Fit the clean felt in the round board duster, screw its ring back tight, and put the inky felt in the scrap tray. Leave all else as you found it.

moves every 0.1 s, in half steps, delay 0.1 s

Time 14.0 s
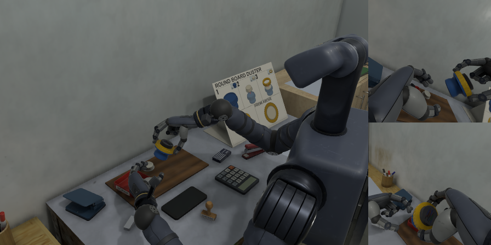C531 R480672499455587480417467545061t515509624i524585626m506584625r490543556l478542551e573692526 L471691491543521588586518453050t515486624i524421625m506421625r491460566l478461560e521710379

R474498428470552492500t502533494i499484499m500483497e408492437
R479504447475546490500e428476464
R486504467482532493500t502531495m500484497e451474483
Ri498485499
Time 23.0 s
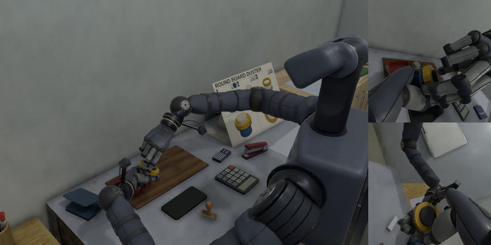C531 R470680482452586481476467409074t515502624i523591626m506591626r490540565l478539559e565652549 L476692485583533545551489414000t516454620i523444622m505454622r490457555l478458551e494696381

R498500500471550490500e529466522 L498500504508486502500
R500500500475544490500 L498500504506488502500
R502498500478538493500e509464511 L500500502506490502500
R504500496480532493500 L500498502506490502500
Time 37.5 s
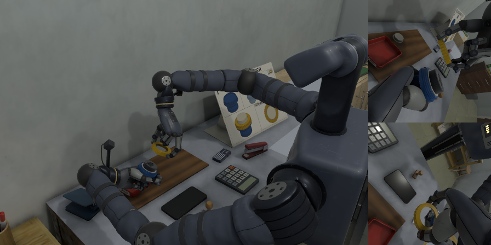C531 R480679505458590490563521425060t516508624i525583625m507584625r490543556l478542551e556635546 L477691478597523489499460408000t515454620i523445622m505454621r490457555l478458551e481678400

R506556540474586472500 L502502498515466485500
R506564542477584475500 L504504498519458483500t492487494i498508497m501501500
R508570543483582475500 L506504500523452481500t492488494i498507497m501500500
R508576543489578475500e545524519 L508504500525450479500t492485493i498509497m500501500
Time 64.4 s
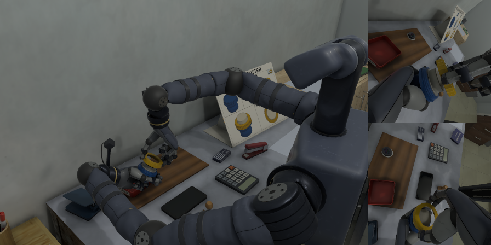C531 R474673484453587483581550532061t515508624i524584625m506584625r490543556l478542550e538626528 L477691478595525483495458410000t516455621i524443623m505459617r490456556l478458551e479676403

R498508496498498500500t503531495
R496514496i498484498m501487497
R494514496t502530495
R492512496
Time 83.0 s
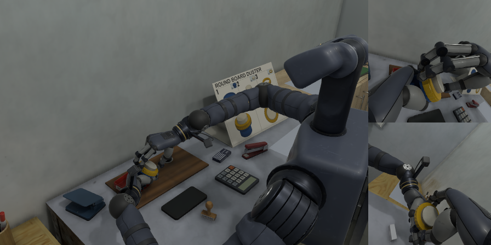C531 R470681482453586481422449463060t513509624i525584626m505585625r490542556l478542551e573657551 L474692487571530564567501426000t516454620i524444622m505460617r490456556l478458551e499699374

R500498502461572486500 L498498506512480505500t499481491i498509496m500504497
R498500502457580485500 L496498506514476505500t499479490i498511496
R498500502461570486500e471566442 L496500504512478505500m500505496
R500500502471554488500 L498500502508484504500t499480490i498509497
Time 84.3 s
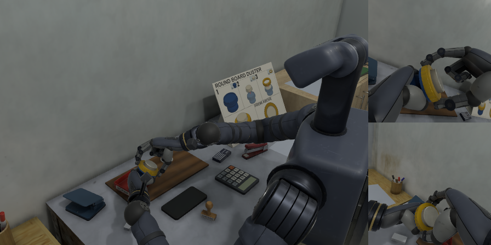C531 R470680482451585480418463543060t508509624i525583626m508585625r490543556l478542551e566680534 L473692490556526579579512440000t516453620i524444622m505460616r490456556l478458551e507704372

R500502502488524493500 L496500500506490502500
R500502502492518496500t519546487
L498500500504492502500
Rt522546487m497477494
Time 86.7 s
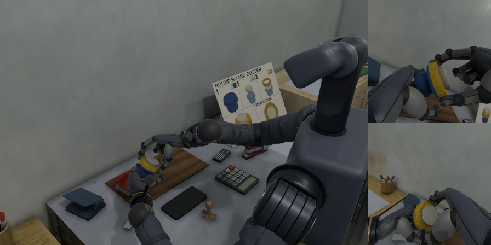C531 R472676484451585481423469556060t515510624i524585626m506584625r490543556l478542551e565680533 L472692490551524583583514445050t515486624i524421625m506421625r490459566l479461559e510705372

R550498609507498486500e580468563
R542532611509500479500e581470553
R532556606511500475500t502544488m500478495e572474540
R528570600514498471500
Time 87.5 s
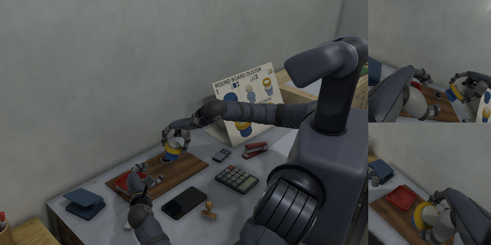C531 R490693528481598493415487552060t512510624i524585626m507585625r490543556l478542551e592670551 L471692488551524583583514445050t515485624i524421625m506421625r490459566l479461559e510705370

R520588569511500479500 L475498444502498502500
R515584555509500482500 L470498434502496502500
R510570533e504508496 L468500428502496500500
R503552512502500496500t506544488 L466500426502496500500
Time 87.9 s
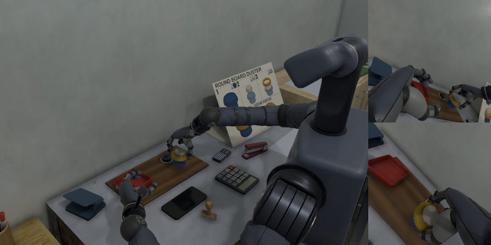C531 R495712544498600501414498551060t512510624i524585626m507585625r490543556l478542551e595671551 L466691477548523584584516448050t515485624i524421625m506421625r490459566l479461559e511704362

R502530502 L466498428504496500500
L468498432504496500500
L472500438
L475500446502498502500
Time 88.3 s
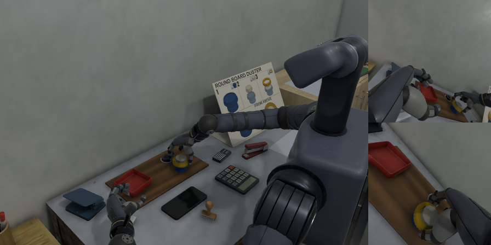C531 R495720546500600502414499551060t513510624i524585626m507585625r490543556l478542551e596672550 L458691459545522587586517451050t515485624i524421625m506421625r490459566l479461559e514702352

L482500461502498502500
L487500475
L493500488
L498500496
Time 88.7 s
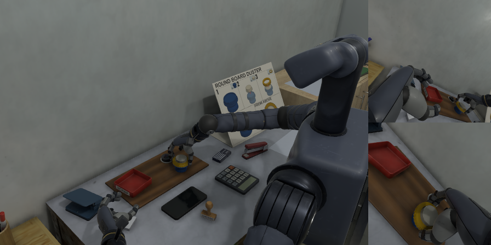C531 R495720546500600502414499551060t513510624i524585626m507585625r490543556l478542551e596672550 L454691452544521587586519452050t515485624i524421625m506421625r490459566l479461559e515701350

hold
hold
Rt505538491i498479497m499481496
Rt502516499i499491500m500492499
Rt500499500i500501500m500501500 L500500500500498500500
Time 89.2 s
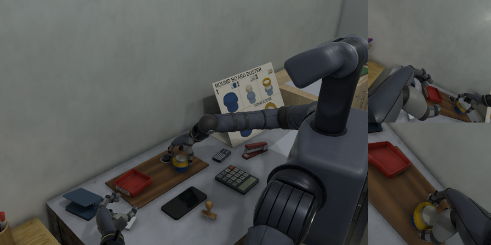C531 R495720546500600502414499551060t514509624i524585626m506584625r490543556l478542551e596672550 L454691451544521587586518452050t515485624i524421625m506421625r490459566l479461559e515701349

Rt499498500i500502500m501502500
Rt499498500i500503500m500503500
Rt500497500i500504500m500504500
Rt501489499i500510500m500510500r500498503l500499503
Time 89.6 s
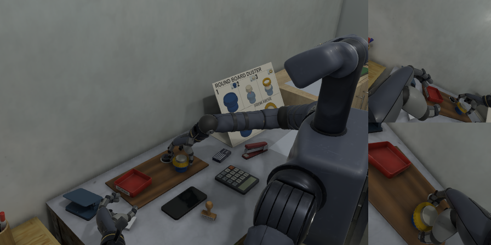C531 R495720546500600502414499551067t513506624i524588626m506587625r490543556l478542551e596672550 L454691451543521588586518453050t515485624i524421625m506421625r490459566l479461559e515701349

Rt501493500i500507500m500507500r500497504
Rt501497500i500502500m500502500r500498507l501498506
Ri500497500l500499504
R500498500t501503500r500500504l500500503
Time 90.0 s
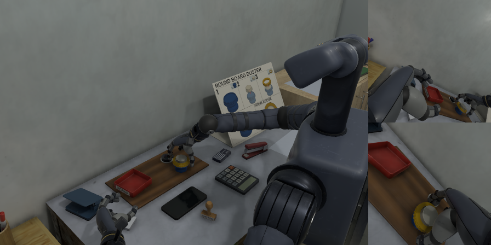C531 R495720545500600502414499551080t514499624i524594626m506594626r490540562l478540555e596672550 L454691451543521588586518453050t515485624i524421625m506421625r490459566l479461559e515701349

R500494500r500500502l500500502
R500488502r500500502
R496468508500516502500
R487446513498534504500r500500501l501500501
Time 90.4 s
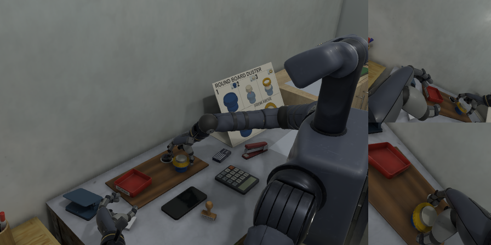C531 R495718546500600502415499552076t515501624i524593626m506593626r490540565l478539558e595671550 L454691451543521588586518453050t515485624i524421625m506421625r490459566l479461559e515701349

R474448527496560508500
R461464542493586512500l501500501
R455482549491596514500e410514467
R455492549493596514500e404506462
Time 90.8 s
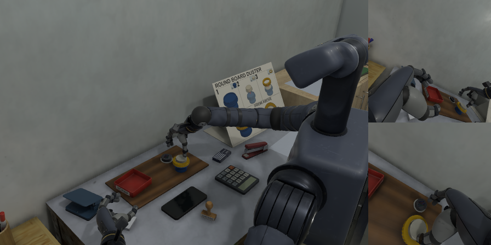C531 R489708553493600499452497588076t515501624i524593626m506593626r490540566l479539559e580674546 L454691451543521588586518453050t515485624i524421625m506421625r490459566l479461559e515701349

R466508538495582510500
R481524521496564508500
R491522510498538504500
hold
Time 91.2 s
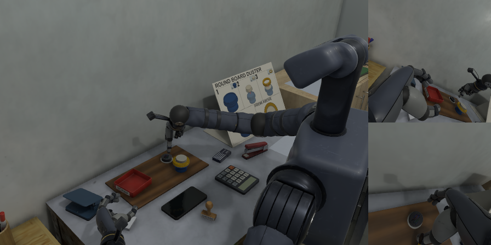C531 R482710560486599500502500600076t515501624i524593626m506593626r490540566l479539559e569675539 L454691451543521588586518453050t515485624i524421625m506421625r490459566l479461559e515701349

R500502500502502500500
hold
R500502500t500504501i500499500m500498500
R498514504t500506501i500496500m500495500
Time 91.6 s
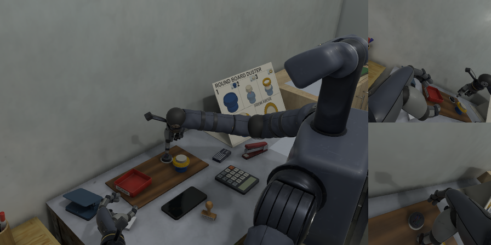C531 R482711560486599502508500600076t515501624i524593626m506593626r490540566l479539559e567676538 L454691451543521588586518453050t515485624i524421625m506421625r490459566l479461559e515701349

R496530506t500505500
R494548506i500496500m500495500
R492556504t500502500i500496500m500495500
R494552502t500502500i500496500
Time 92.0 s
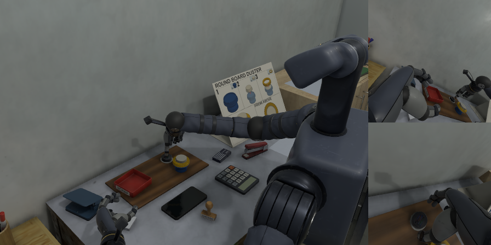C531 R481717561486599502508499600066t515507625i524589626m506588626r490540566l479539559e567677536 L454691451543521588586518453050t515485624i524421625m506421625r490459566l479461559e515701349

R496538502t500503500i499500500m500499500
R498522500t501512499i499496500m500495499r500500498l500500499
Rt500501500i500500499m500499500r500500501l500500501
Rt500498500i500499500m500501500r500500501l500500501
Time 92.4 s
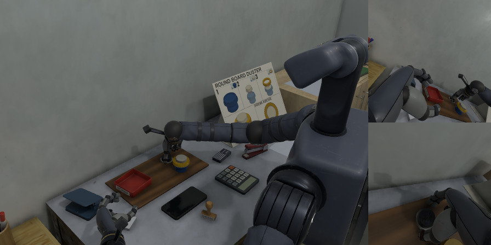C531 R480726561486599502508499600054t515514624i523584626m506582625r490540565l479539559e566680534 L454691451543521588586518453050t515485624i524421625m506421625r490459566l479461559e515701349

Rr500500501
Rt500502500i500497500m500497500
Rt500512500i500488500m500488500
Rm500488500
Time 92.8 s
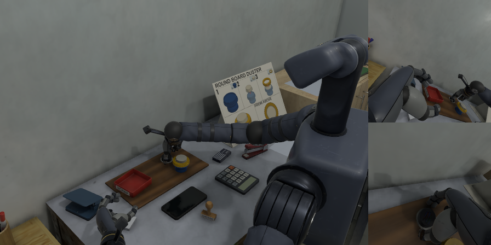C531 R480726561486599502508499600056t515512625i523583625m506582626r490540566l479539560e566680534 L454691451543521588586518453050t515485624i524421625m506421625r490459566l479461559e515701349

Rt500510500i500489500m500493500
Rt500504499i500499499m500498499r500500499l500500499
Rt501511498i500497499m500494498r500500497l500500497
Rt501518496i499494499m500491497
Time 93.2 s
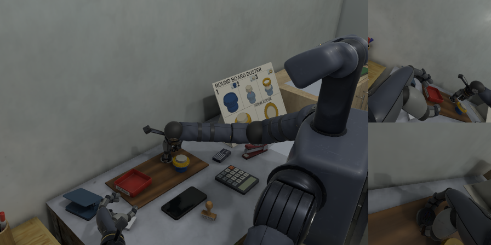C531 R480726561486599502508499600039t515520625i524574625m506574625r490540566l479539559e566680534 L454691451543521588586518453050t515485624i524421625m506421625r490459566l479461559e515701349

Ri499492499r500500497l501500497
Rt501519495i499490498m499488496r500500497l501501498
R500498500i499490498m499487497l501501498
R500492500r500500497l500500498
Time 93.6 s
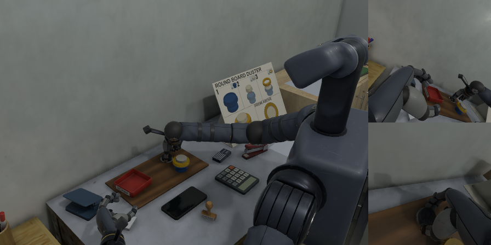C531 R480726561486599502508499600036t515522624i524573625m506574625r490540562l479540556e566680534 L454691451543521588586518453050t515485624i524421625m506421625r490459566l479461559e515701349

R500474500m500488497l500500498e499486510
R498456496500498500500t501520495r500501497l500500498
R482444473500494500500
R461442444500490500500r500501498l500501498
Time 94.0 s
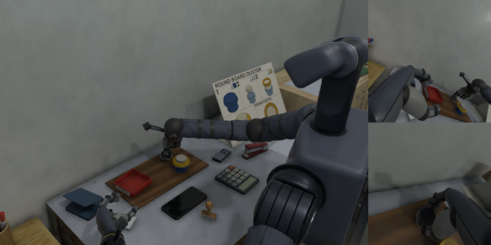C531 R480721561486599502507499600036t515521624i523572625m506573625r490540559l479540554e566678536 L454691451543521588586519453050t515485624i524421625m506421625r490459566l479461559e515701349

R445458421500488500500
R437482408500488500500r500501498
R433496406500488500500e439490450
R433500406500488500500e439486446
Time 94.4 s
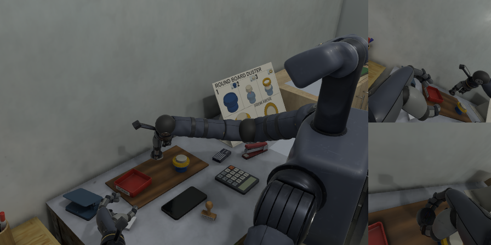C531 R469712545486599500499499600036t515521624i523572625m506573625r490541557l478541552e556676529 L454691451543521588586518453050t515485624i524421625m506421625r490459566l479461559e515701349

R435500408500488500500r499501499l500501499e441486442
R441502412500488500500e447488441
R454508431500490500500e461492450
R467518452500492500500e474496462
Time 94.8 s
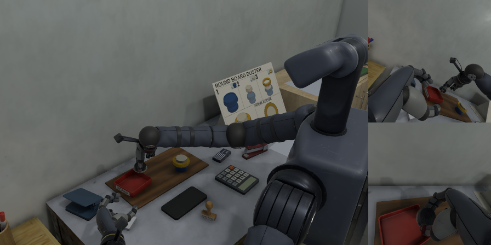C531 R455712525486599499490499600036t515521624i523572625m506573625r490542556l478542551e543673517 L454691451543521588586518453050t515485624i524421625m506421625r490459566l479461559e515701349

R481514475
R494506492
hold
hold
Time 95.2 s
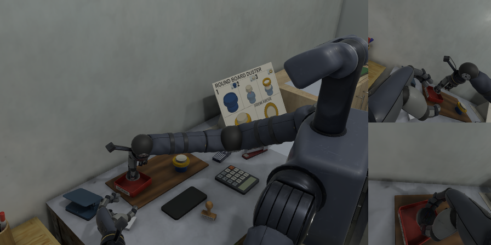C531 R450715518486599499487499599036t515521624i523572625m506573625r489542556l478542551e539672511 L454691451543521588586518453050t515485624i524421625m506421625r490459566l479461559e515701349

R498508498
R496520496
R498528496
R500532498
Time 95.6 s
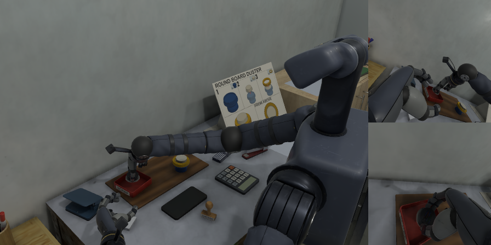C531 R450718518486599499487499599036t515521624i523572625m506573625r489542556l478542551e539673510 L454691451543521588586518453050t515485624i524421625m506421625r490459566l479461559e515701349

R500530500
R500524502
R500518500
R500512500
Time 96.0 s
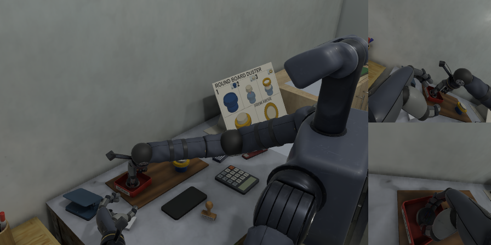C531 R450724518486599499487500599036t515521624i523572625m506573625r489542556l478542551e540675508 L454691451543521588586518453050t515485624i524421625m506421625r490459566l479461559e515701349

R500506500
Rt500520495r500501500
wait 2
Rt500510498i500496499m500494498
Rt501500500i500501500m500499500r500499500
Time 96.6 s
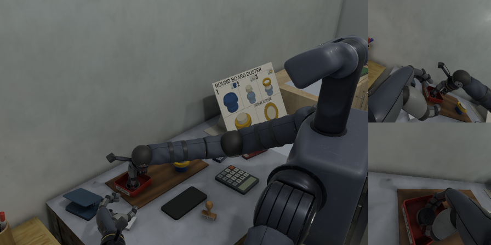C531 R450725518486599499487499599036t515521624i524572625m506573625r490543556l478542551e540675508 L454691451543521588586518453050t515485624i524421625m506421625r490459566l479461559e515701349

R500500500t500499500i500502500m500502500
Rt500498500i500503500m500503500
Rt500497500i500504500m500504500
Rt500494500i500506500m500506500r500499502l500499501
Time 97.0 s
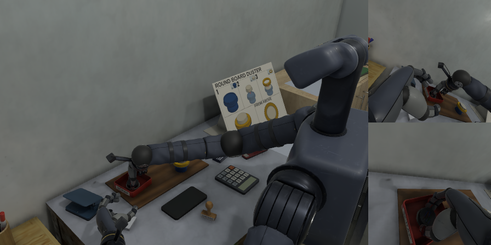C531 R450725518486599499487499599041t515519624i524575625m506575625r490542556l478542551e540675508 L454691451543521588586518453050t515485624i524421625m506421625r490459566l479461559e515701349

Rr500497503l501497503
Rr500499506l501498506
Rl501499503
Rr500500503l500500502
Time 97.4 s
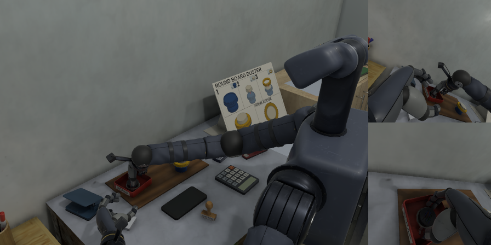C531 R450725518486599499487499599052t515514624i524580625m506581625r490540559l478540554e540675508 L454691451543521588586518453050t515485624i524421625m506421625r490459566l479461559e515701349

Rr500500502l500500502
Rr500500502
R500496500r500500502
R500492500r500500502l500500502
R502472500500498502500r500500502
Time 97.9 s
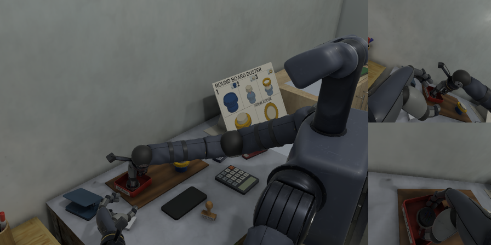C531 R449725518486599499487499599052t515513624i524580625m506581625r490540564l478540557e540675508 L454691451543521588586518453050t515485624i524421625m506421625r490459566l479461559e515701349

R506442500500498506500
R514422499499496516500r500500501l501500501e525498546
R526414498498492530500
R538416496500490540500
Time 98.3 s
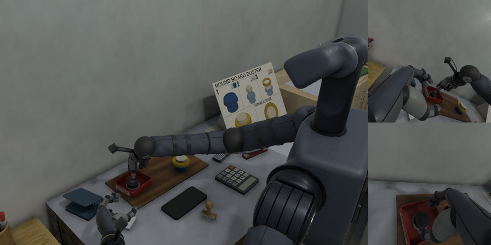C531 R451711517477597498484498599052t515513624i524580625m506581625r490540566l478539559e546675518 L454691451543521588586518453050t515485624i524421625m506421625r490459566l479461559e515701349

R548418497499488552500
R552424495499486558500
R548436495499486554500e591530551
R536452494498488542500e572518536
